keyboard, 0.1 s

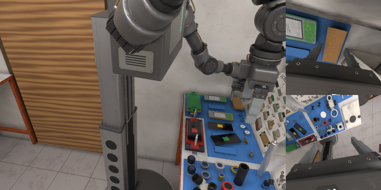R 273 295 431, 0 100 0, -34 0 -94, 110. L 637 728 1138, 0 100 0, 98 0 -19, 71. Base. Camera 775, 0 53 85, 100 -1 0

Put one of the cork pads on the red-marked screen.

L> a1 f4 s3
